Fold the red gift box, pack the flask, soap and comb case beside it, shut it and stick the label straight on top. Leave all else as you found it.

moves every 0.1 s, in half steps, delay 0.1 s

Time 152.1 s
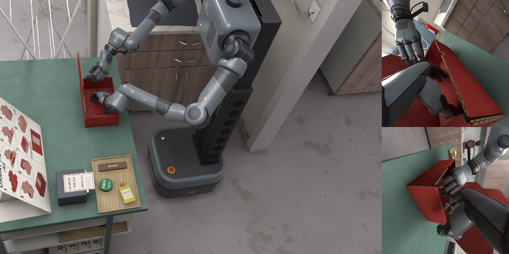C553 R466873582434574488517499401040t516519623i526576624m506575624r485576621e544829682 L478892544465593494526504404080t517502623i528406625m506405625r483406621e576818494

R503462533494530453500
R499468542491534450500
R495476549488536451500e502492513
R485484548486538452500e505498508
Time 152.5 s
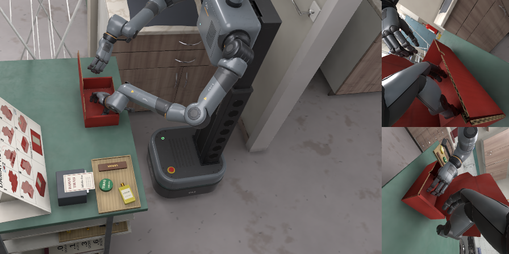C553 R469865590460592496493492401040t516519623i526575624m506575624r485575621e543826685 L478892544465593494526504404080t517502623i528406625m506405625r483406621e576818494

R479490541480538455500
R472496537476540459500 Li500503501
R469504533473542464500 Lt505493502
R463506531470542466500
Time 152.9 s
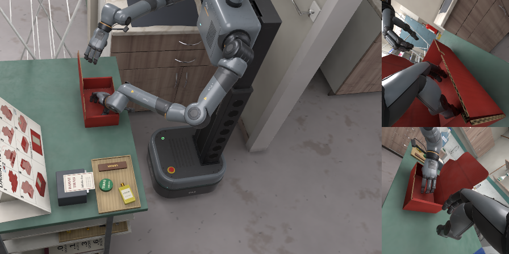C553 R466863599489599488461484409040t516519623i526575624m506575624r485575621e546827686 L478892544465593494526504404080t517502623i528406625m506405625r483406621e577818494

R461510531470544466500
R459512530470544466500 Li500503500
R464512527473538469500
R477508515483522483500 Lt504495500
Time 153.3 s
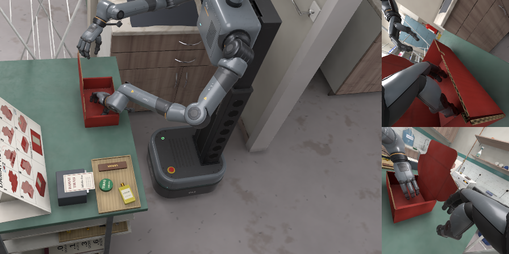C553 R460864605506594466430480431040t516519623i526575624m506575624r485575621e548830684 L478892544465593494526503404079t517501624i528406625m506405625r483406621e576818494

R488504504495508496500
hold
Lt504495501
hold
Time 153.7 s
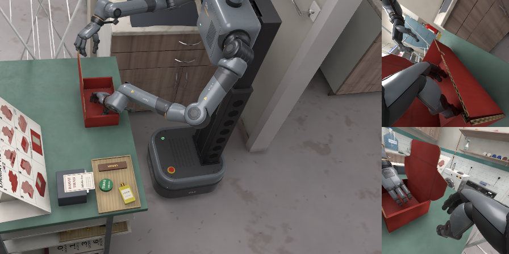C553 R458864607508592461425480437040t516519623i526575624m506575624r485575621e549830684 L478892544465593494526503404080t517501623i528405625m506405625r483406621e576818494

hold
R479506488495506496500
R451510476488514493500
R436512466483520494500
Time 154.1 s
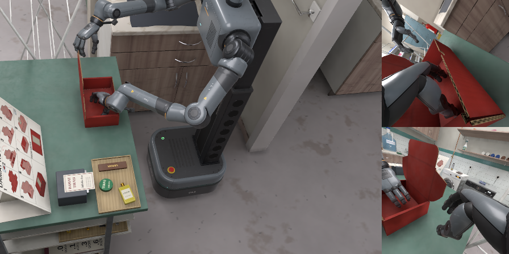C553 R456864605508591458423479440040t516519623i526575624m506575624r485575621e548830683 L478892544465593494526503404080t517502624i528406625m506405625r483406621e576818494

R435512463483522494500
R454508458487516495500
R479506452494508500500
R503504452 Lt504496501
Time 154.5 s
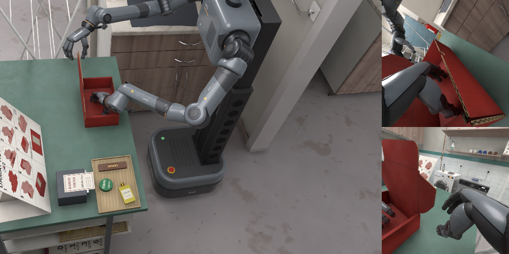C553 R445865595506585448415476453040t516519623i526575624m506575624r485575621e542832671 L478892544465593494526503404080t517502624i528406625m506405625r483406621e577818494

R514502456
R525502473
R534504493
R540504502 Lt504496500
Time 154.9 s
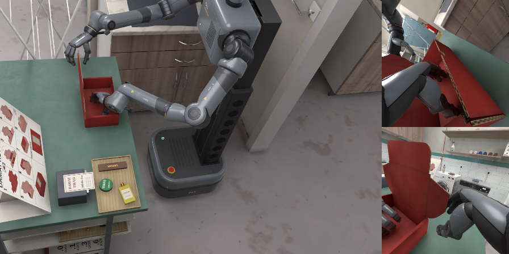C553 R451865590505585448415476453040t516519623i526575624m506575624r485575621e546835671 L478892544465593494526503404080t517502624i528406625m506405625r483406621e576818494

R542504502 Li500502501
R543504494
R542502485
R539502474i500497500
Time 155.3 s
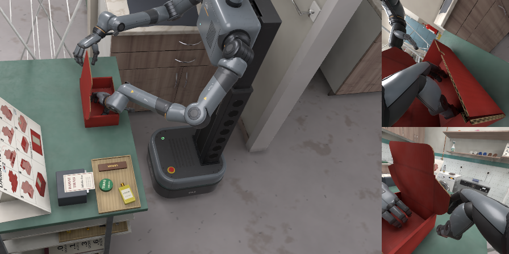C553 R461865590504585448415476453041t516519623i526577625m506575624r485575621e554838673 L478892544465593494526504404080t517502623i528406625m506405625r483406621e577818494

R535502464
R525502454
R519502449i500498500 Li500501500
R508502448i500498500
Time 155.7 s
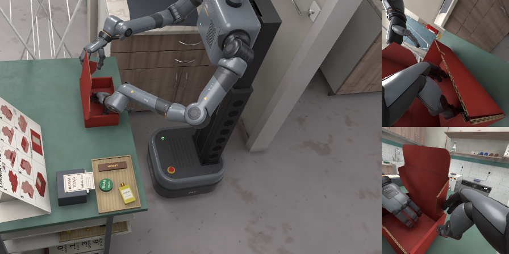C553 R467865583504585448415476454040t516519623i526575625m506575624r485575621e557840671 L478892544465593494526504404080t517502623i528406625m506405625r483406621e577818494

R498504448
R494504464
R496504488i500502500
R497504520i500503500 Lt504495502
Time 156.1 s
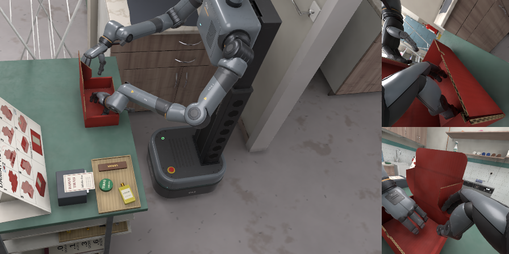C553 R468865575505585448415476453039t516519623i526572624m506575624r485575621e556841666 L478892544465593494526504404080t517502623i528405625m506405625r483406621e577818494

R494504551
R484504577i500503500
R473504592i500503501
R472502571i500501500 Li500501500
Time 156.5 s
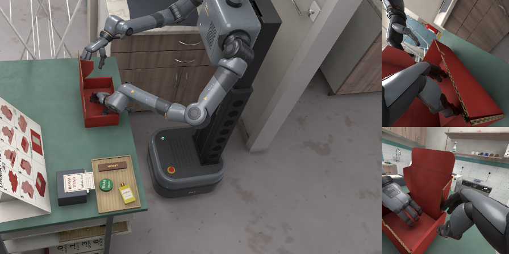C553 R466865588504585448415476453040t516519623i526575624m506575624r485575621e558840673 L478892544465593494526503404079t517501624i528405625m506405625r483406621e576818494

R485502531 Lt504496500
R492504504i500499500
Lt504496500
hold
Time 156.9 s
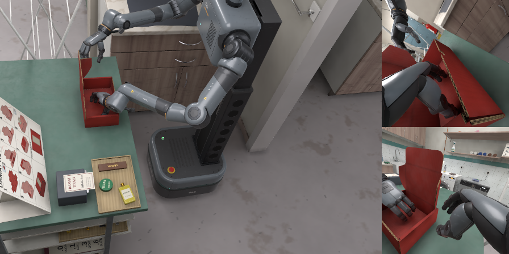C553 R464865595505585448415476453040t516519623i526575625m506575624r485575621e557837679 L478892544465593494526503404080t517501624i528405625m506405625r483406621e576818494

hold
R524468498511498498500t500503501i500497500m500497500r500497500
R553432496523494496500t501503500m500499500
R554418486527494495500t501512498i499493498m500497499
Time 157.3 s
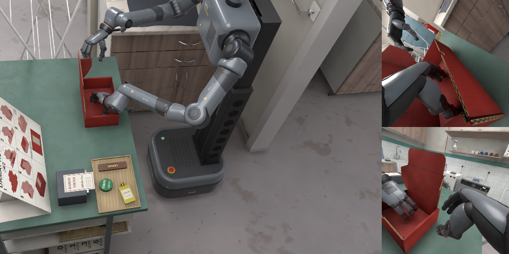C553 R470858595507589455416480450036t517520624i526573625m506573624r485573621e558837681 L478892544465593494526503404080t517501623i528405625m506405625r483406621e577818494

R538420471524496494500t500502500i500498500m500499500
R515420452516502491500t501508499i500495499m500497500 L503528497
R495422437510506491500t500495501i500502501m500500501 Li500502500
R484422426508508490500 L503530497
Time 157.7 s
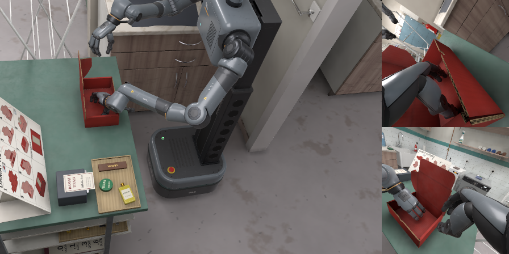C553 R476840587511593466415491449027t517527623i526569624m506571624r485572621e547834676 L478892544465593494526503404080t517501623i528405625m506405625r483406621e576818494

R481424423506508489500
R478424422505508491500
R471430423503510491500i500501500 Lt505496501
R453446430498518493500 Li500502501
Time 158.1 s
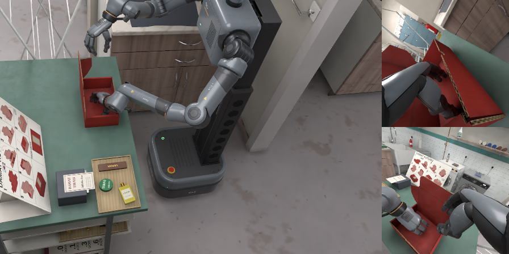C553 R473825573514594469411498454034t517522623i526571625m506572625r485572621e535828664 L478892544465593494526503404080t517502623i528405624m506405625r483406621e576818494

R434464435494524493500
R418476440491528495500
R411486446489528496500
R440496467492518499500
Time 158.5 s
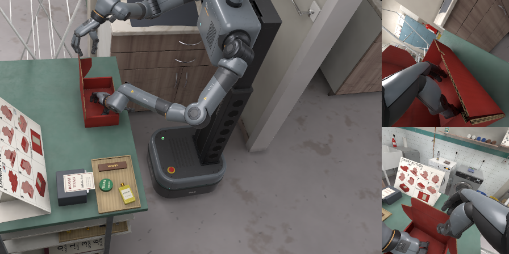C553 R457816558513591461404501472034t517522623i526572625m506572625r485572621e523818645 L478892544465593494526503404080t517502623i528405625m506405625r483406621e576818494

R474502489
hold
hold
L503528497
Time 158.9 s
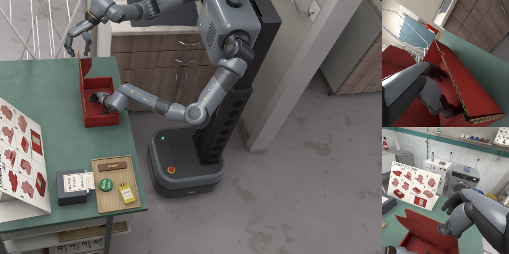C553 R455816556511591460403500475034t517522623i526572625m506572625r485572621e522817644 L478892544465593494526503404080t517502623i528405625m506405625r483406621e576818494

Lt504496501
R491506497
hold
R492504497 Lt504495501
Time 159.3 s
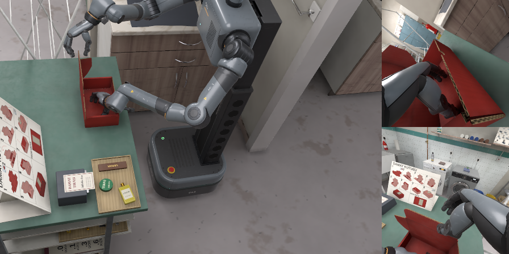C553 R454816556511591460403500475034t517522623i526572625m506572625r485572621e522817644 L478892544465593494526503404080t517501624i528405625m506405625r483406621e576818494

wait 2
Re494492511
Re479474533
R494502498e471458551
Re470450553
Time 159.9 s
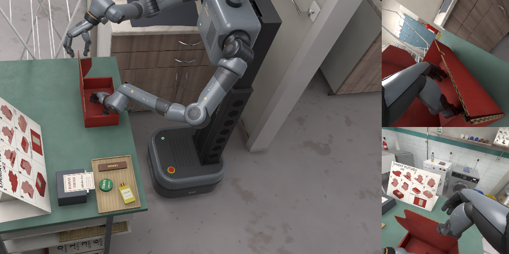C553 R454816556510591460403500475034t517522623i526572625m506572625r485572621e520814647 L478892544465593494526503404080t517501624i528405625m506405625r483406621e576818494

R494502498e471442549 Lt504496501
R495504496e473436545
Re477434540
Rt500501500i500498500m500498500r500499500e481434534
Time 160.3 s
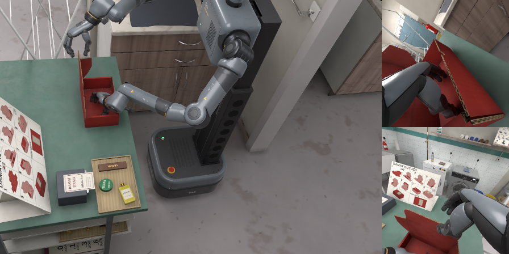C553 R454816556510591460403500476034t517522623i526572625m506572625r485572621e513799659 L478892544465593494526503404080t517502624i528405625m506405625r483406621e576818494

R494518500t500505500i499495500m500494500r500495500e491458524
R494538500i499495500e502494513
R496550499t500504500i499494500m500494500r500495500e506516507
R496552501t500504500i499494500m500494500r500495500
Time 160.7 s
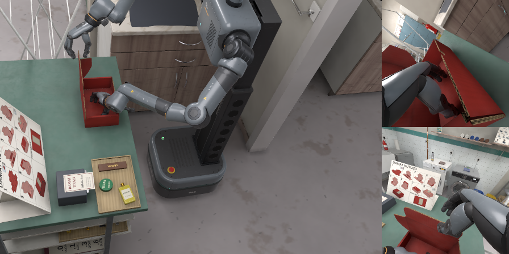C553 R454821556511591460403500476025t517526623i525568625m506567625r486568621e512795663 L478892544465593494526503404080t517501624i528405625m506405625r483406621e576818494

R496548501498502499500i499494500m500494500r500495500
R494538500t500503500i499494500m500494500r500495500 Lt504497501
R494526498t500504500i499494500m500494500r500495500 Li500501500
Rt500504500i499494500m500494500r500495500 Lt504497500
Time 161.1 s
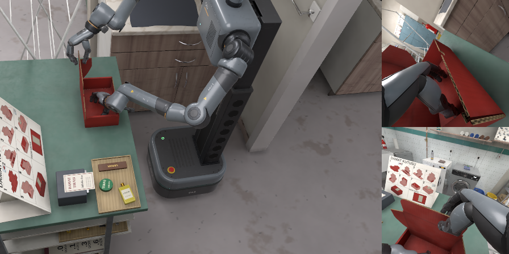C553 R454829557510590459403500476015t517529624i525560625m506560625r486562621e514799663 L478892544465593494526503404080t517502624i528406625m506405625r483406621e576818494

R497506497501500503500t500504500i499494499m500494499r500495500
R499504497500500506500t500504500i499494499m500494499r500495500
R504506501496500516500t500504500m500496500r500495500
R509506503492500527500t500505500r500495500
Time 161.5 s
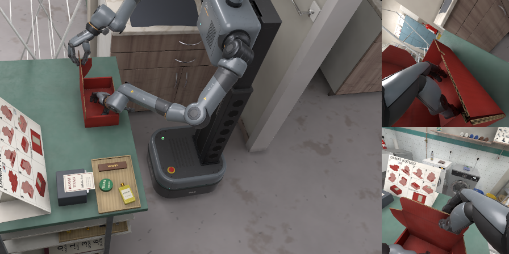C553 R455830557507591458403496476003t517534624i524553624m506553624r487556621e515801665 L478892544465593494526503404080t517502623i528405625m506405625r483406621e576818494

R513506505492500533500t500501500i500499500r500495500
R513508505491500535500t501512496i499494497m500497498r501493500
R514512503491500535500t502522491i499487494m500493496
R514514503491500535500t503527487i499483492m500492495e533544521
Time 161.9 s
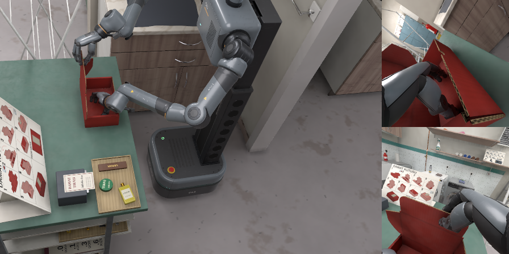C553 R458830558485587453407471477000t518537623i524553624m506551625r487550622e521809671 L478892544465593494526503404080t517502623i528405625m506405625r483406621e576818494

R511514504490500534500r500494497
R509518503490500534500i499482492m500491496 Li500501501
R509520503491502535500t502524489i498481491m500491495
R508524503492502533500
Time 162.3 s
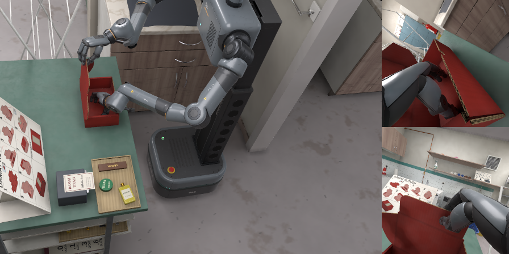C553 R461831558466578447417449479000t518539622i524553625m506551624r487549621e527817673 L478892544465593494526503404080t517502623i528405625m506405625r483406621e576818494

R505528504492502533500e549552499 Lt503496501
R503530503491502535500e551548495 L503530497
R501534503491502535500
R499538504494500534500
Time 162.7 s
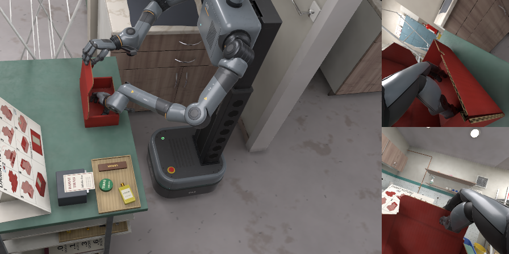C553 R464832559444560442435425485000t518539622i524554625m506551624r487549621e539829672 L478892543464593494526504404079t517501624i528405625m506405625r483406621e576818494

R497542503494500534500t503525489i499482492m500492496 Li500502500
R495546502492502533500 L503532497
R494546500493502531500 Lt504496502
R494544500493500531500
